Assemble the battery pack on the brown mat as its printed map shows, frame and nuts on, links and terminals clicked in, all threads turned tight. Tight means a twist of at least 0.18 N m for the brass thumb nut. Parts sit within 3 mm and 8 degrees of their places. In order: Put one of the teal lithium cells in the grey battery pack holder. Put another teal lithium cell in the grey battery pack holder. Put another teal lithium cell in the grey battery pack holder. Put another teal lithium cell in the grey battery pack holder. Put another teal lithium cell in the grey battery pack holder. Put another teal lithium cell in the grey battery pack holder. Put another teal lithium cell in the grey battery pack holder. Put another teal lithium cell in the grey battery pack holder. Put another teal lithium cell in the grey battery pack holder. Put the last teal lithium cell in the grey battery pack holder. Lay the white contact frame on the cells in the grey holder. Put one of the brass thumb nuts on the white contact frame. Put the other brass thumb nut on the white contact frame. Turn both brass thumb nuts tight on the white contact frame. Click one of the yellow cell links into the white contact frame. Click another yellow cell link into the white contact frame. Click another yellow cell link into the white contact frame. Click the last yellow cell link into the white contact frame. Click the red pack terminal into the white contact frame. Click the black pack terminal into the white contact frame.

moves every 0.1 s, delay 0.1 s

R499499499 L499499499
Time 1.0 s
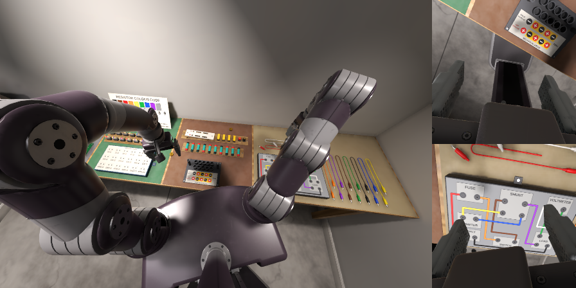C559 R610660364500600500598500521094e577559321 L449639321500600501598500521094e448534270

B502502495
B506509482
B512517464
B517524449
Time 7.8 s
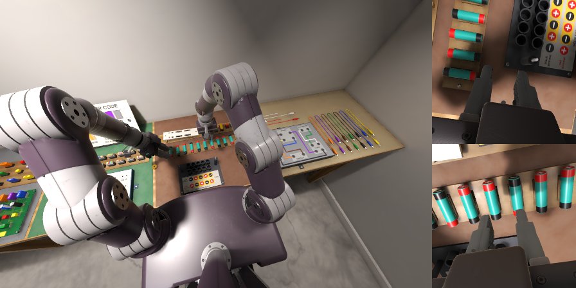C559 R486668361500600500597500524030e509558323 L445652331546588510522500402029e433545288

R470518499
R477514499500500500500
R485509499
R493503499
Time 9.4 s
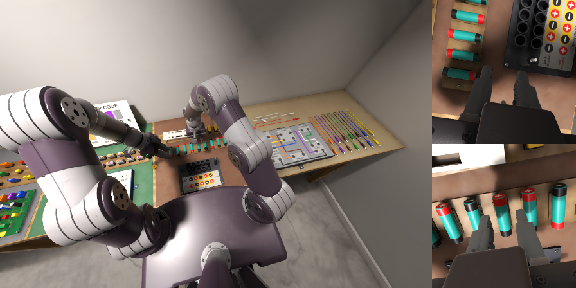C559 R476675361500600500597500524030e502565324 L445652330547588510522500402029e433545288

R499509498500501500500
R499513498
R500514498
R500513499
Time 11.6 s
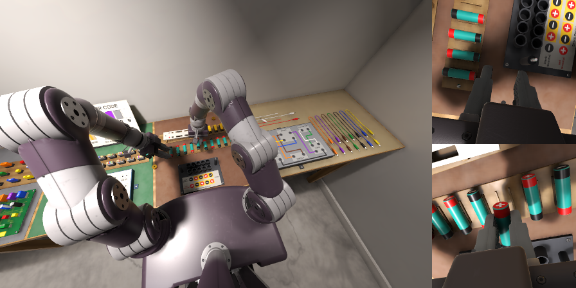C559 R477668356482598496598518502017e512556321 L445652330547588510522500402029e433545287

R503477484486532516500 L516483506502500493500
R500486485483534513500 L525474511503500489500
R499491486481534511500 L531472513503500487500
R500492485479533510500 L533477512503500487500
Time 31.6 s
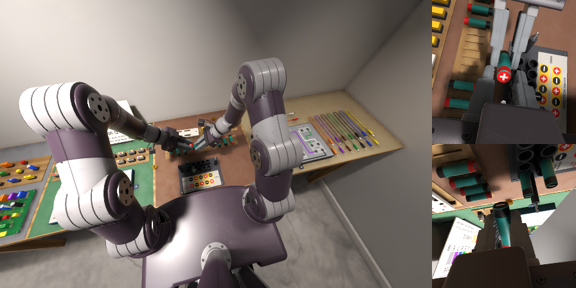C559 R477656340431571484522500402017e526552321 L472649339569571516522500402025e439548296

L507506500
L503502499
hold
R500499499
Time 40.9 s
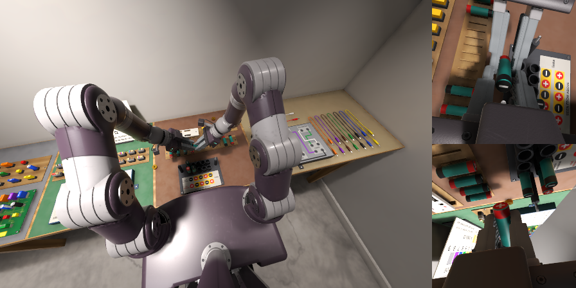C559 R477656340431571484522500403017e526552322 L474651340569571516523500403025e439550297

hold
hold
hold
L501499499500500500496
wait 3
R500499499500500500513
hold
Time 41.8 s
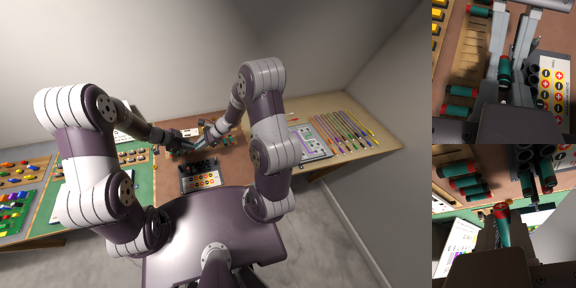C559 R477656340431571484522500403017e526552322 L474651340569571516523500403017e440550297

R501499499
R503498500
R508493501501500500500 L501500498500500502500
R514489503502498500500 L501500497499500505500
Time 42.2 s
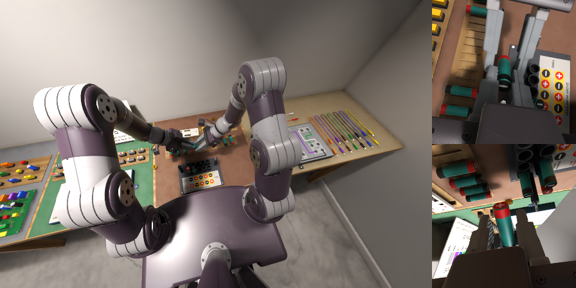C559 R478655340431571484522500403030e527552321 L474651340569571516523500403017e440550297

R521490507508492499500 L503501493497500512500
R527496512514486497500 L504502490495500519500
R531504516520479496500 L506503487494500526500
R533511518524474495500 L506502486493501529500
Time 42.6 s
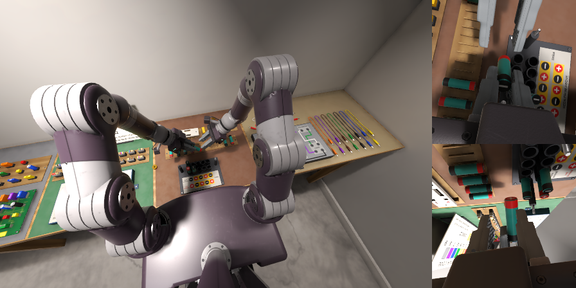C559 R487652344435575485536513407030e532549320 L475652337553584512523499403017e448544291

R533515520525470494500 L505501488494501526500
R532516520524469493500 L503501490495500522500
R531516520523468492500 L502500491496500519500
R530515519522468491500 L502501492497500515500
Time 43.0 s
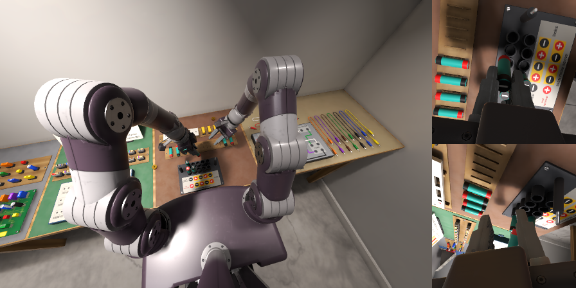C559 R500659353447584488571535439030e535552323 L477653332520598505522500403017e457541288

R525515516520468488500 L501503493497499512500
R520515514518468485500 L500508494498499510500
R515514513516468482500 L499515496498500507500
R512514512514470480500 L499520498499500504500
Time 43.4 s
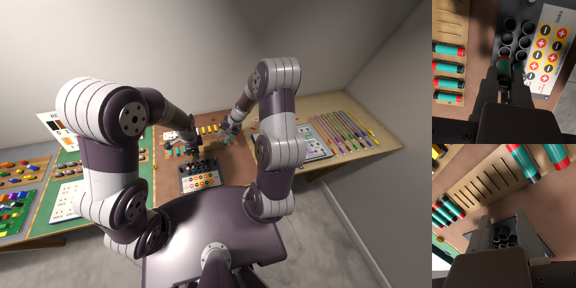C559 R510665360468594492594531487030e533554325 L477655330504600501523501403017e462543290

R510518511510475480500 L499521499
R508520509507481482500 L499519498500500501500
R505518506505488487500 L499513498500500501500
R501514503503495493500 L500506499
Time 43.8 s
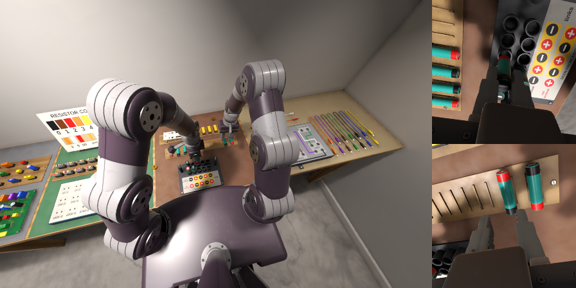C559 R515672364495600498598505521030e526558328 L477664330500600500523500403017e465548296

R500508500502499497500
L500500499
hold
hold
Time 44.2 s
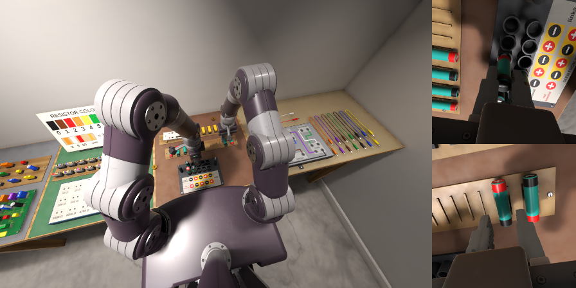C559 R515675365499600500597501524030e525559329 L477665330500600500523500403017e465548296

hold
hold
L499499498
hold
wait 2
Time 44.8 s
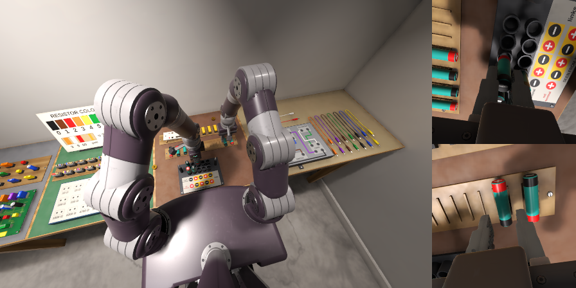C559 R515675365499600500597501524030e525559329 L477665330500600500523500403017e465548296

R500500499 L500500499
R500501499 L500501499
R500503499 L500503499
R500504499500501500500 L500504499
R500505499 L500504499
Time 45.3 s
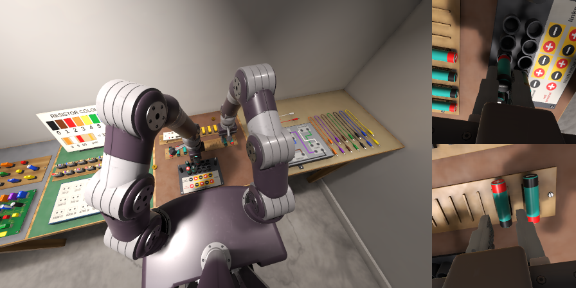C559 R515677365499600500597501523030e525560329 L477667330500600500523500403017e465549297

R499504499 L500504499
R499504499500500499500 L500504499
R499504499 L500505499501500501500
R500505500 L499505499
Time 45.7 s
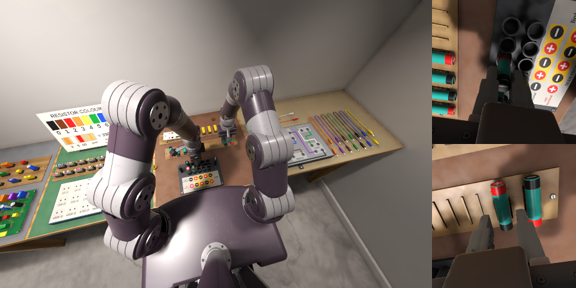C559 R515679365500600500597500523030e524562331 L477669330500600500523501403017e466550298

R500505500 L499504499
R500504499 L500504499
R499504498 L500504499
R499504499 L500504499
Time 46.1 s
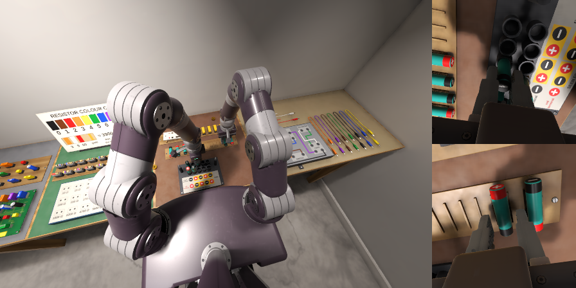C559 R515681365500600500597500523030e524563332 L477671330499600501523501403017e466551300

R500504499 L500504499
R500504499 L500504499
R500504499
R500503499 L499501499
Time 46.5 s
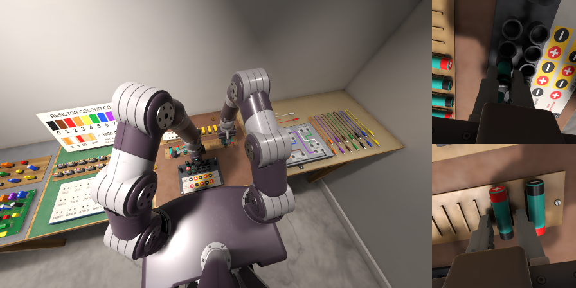C559 R515683365500600500597500523030e523565333 L477673330499600501523501403017e467553301

hold
hold
hold
R500499499500500500484 L500499499500500500510
L499499499500500500508
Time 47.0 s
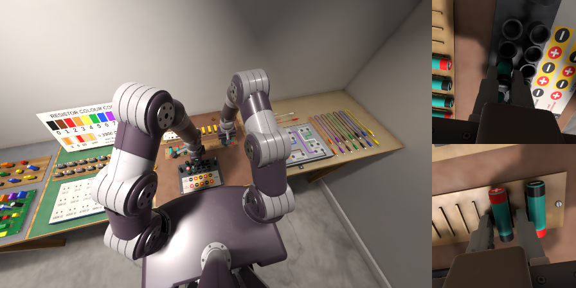C559 R515684365500600500597500523025e523565333 L477673330499600501523501403022e467553301

hold
L500499499
R500498499 L500497499
R500495499500500500496 L500493499
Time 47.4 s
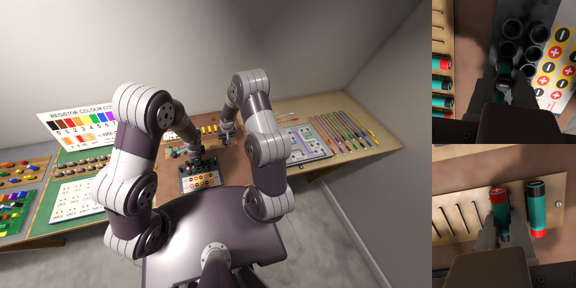C559 R515684365500600500597500523018e524565333 L477672330499600501523501403025e467552300

R497486497500498502500 L497482500501500499500
R493477494499495505500 L493471501501500497500
R485467488498489512500 L485461502502500492500
R477460482498482518500 L477457504503500485500
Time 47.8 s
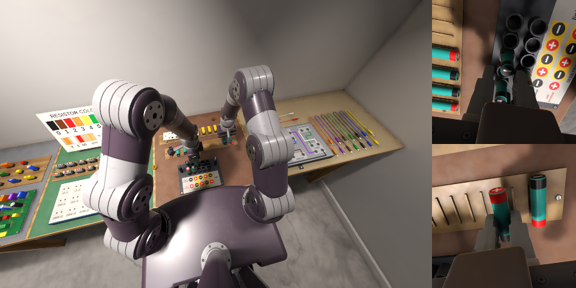C559 R512676362492600498595508530017e525559328 L474662330505600502523501403025e461545293

R471460479500475522500 L468456506504500477500
R467466478502470523500 L464458509506500471500
R468477480505467522500 L469465510507500470500
R470486482508466520500 L477473510507500473500
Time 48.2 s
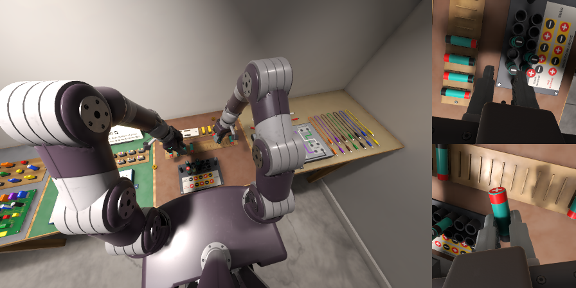C559 R500662355465593493570531565017e529551321 L461645334540591509523500403025e444540285

R472491482512466519500 L491485509505500479500
R473492482514467518500 L505497506504500486500
R473492481516468519500 L515504504502500490500
R473492482517469519500 L518506503502500492500
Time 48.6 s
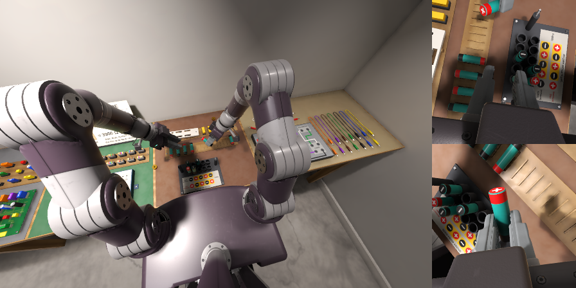C559 R488659347447584488524528593017e529552318 L461642337560578514523500403025e438542288

R474492482518471519500 L518508503502500492500
R476492484517474518500e496505501 L516507502502500493500
R481494487514480514500e496504502 L512505502501500494500
R488496491510487509500 L508503501
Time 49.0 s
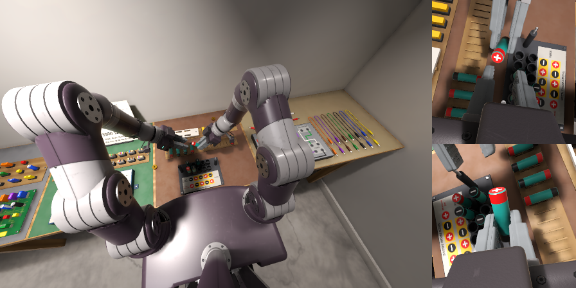C559 R478656341433573485484505599017e527554318 L467645338568572516522500403025e437546293

R494497495505493505500
hold
hold
R501500499 L500500499
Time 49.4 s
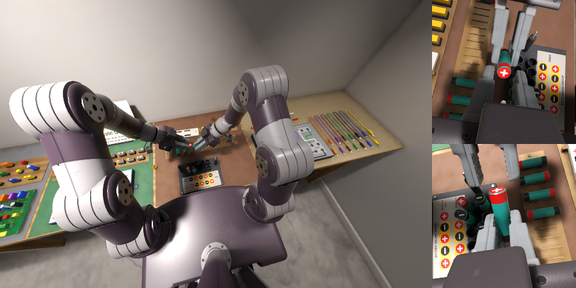C559 R477655340431571484478500597017e527554318 L468645339569571516522500403025e437546293

L501500499500500499504
L502501500
L504504500500500500500
L508508500
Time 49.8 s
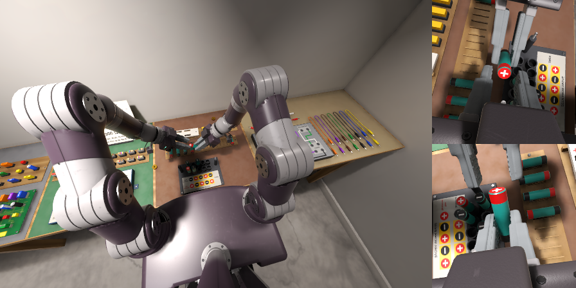C559 R477656340431571484478500597017e527554318 L469646339569571516522500403029e438547294

L512510501
L511508501
L507506501
R500499499
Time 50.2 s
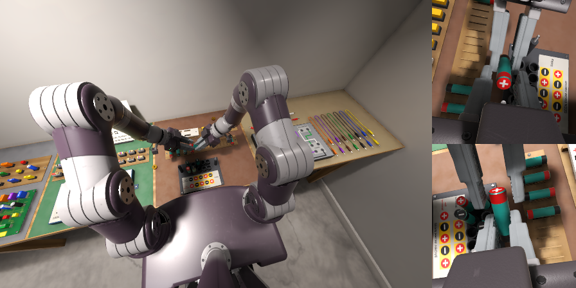C559 R477656340431571484478500597017e527554318 L473650340569571515522500403029e439549297

L501500499
hold
hold
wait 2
L500500499500500500485
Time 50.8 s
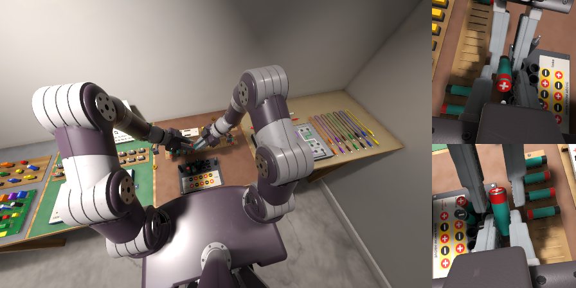C559 R477656340431571484478500597017e527554318 L473650340569571516522500403029e439549297

hold
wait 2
L501499499501500501496
hold
L501499499500500500500
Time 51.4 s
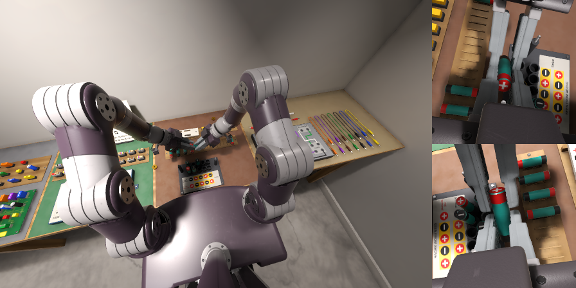C559 R477656340431571484478500597017e527554318 L473650340569571516522500403017e439549297

hold
hold
R500499499500500500513 L500499499
hold
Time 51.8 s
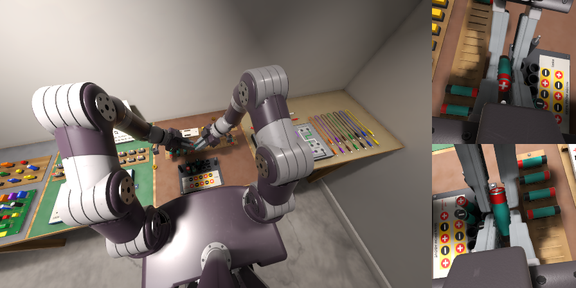C559 R477656340431571484478500597017e527554318 L473650340569571516522500403017e439549297

R501499499
R503498500
R508493501500501500500 L500500498500500502500
R514489503499502499500 L500500496499500505500
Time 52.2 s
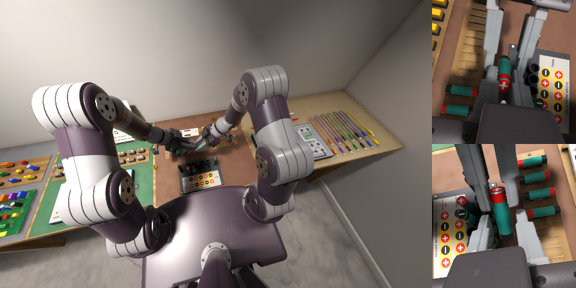C559 R478655340431571484478501598030e528554317 L473650340569571516522500403017e440549297

R523491508494507496500 L500501492497500512500
R530496514489513492500 L500502489496500519500
R536504520484520487500 L499503486494501525500
R539511524481526484500 L498503484493500528500
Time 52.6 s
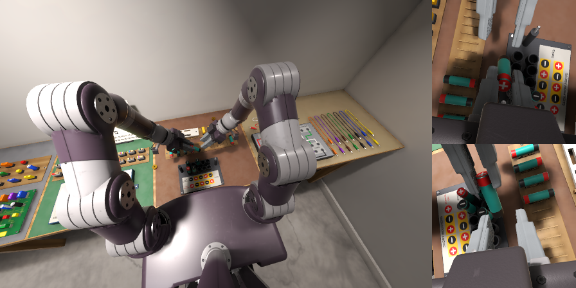C559 R488652345435574485491512599030e533551318 L473652336553584512522500403017e446544291

R541515526481530483500 L497502485494500527500
R540516526482531483500 L497501488495500523500
R539515525483531483500 L497501490496500519500
R537515524485532482500 L498501492497500515500
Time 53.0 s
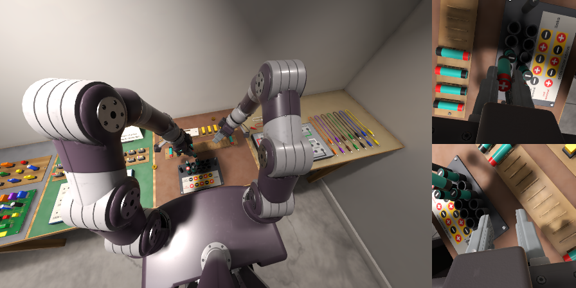C559 R504658356447584488537535586030e538554323 L472652331520598505523500403017e454540287

R532515522488532480500 L498503492497500512500
R526515520491532478500 L498507493497500510500
R520514518495531476500 L498514496498500507500
R518515517497530476500 L498520497499500504500
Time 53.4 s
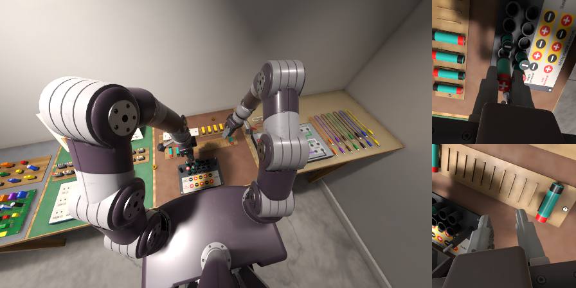C559 R517665365468594493578531554030e537556327 L471655329504600501522500403017e458542289

R515518514500525478500 L498522498500500502500
R512520512502519481500 L499520498500500502500
R507518508503511486500 L500513499
R503514504503504491500 L500507499
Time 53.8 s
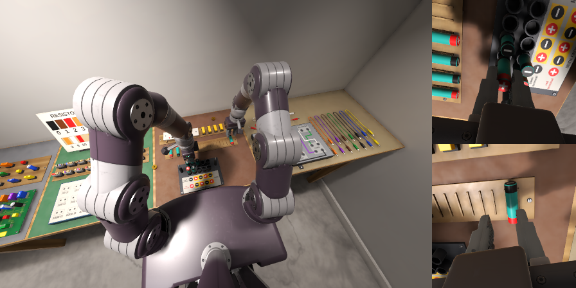C559 R523672370494600498597506525030e532560330 L471664328500600500522500403017e461546295

R501508500
hold
hold
hold
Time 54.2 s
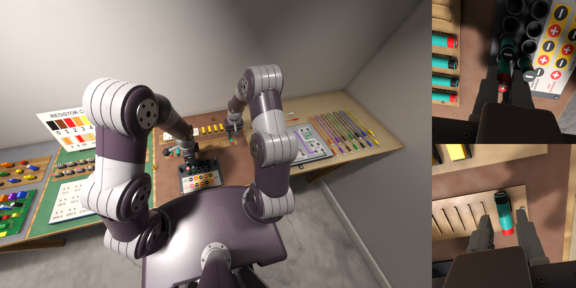C559 R524675371500600500597500523030e530561331 L471665328500600500522500403017e461547296

hold
R500501499 L500501499
R500503499 L500503498
R500504500 L500504498
R499504500 L499504499
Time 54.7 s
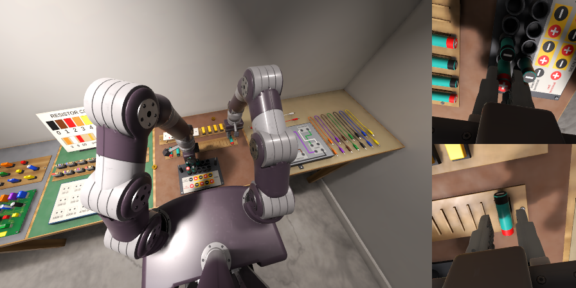C559 R524676371500600500597500523030e530562332 L471666328500600500522500403017e462548296

R499504500500501500500 L499504499
R499504500 L500504499
R500504500 L500505499
R500504499 L500505499
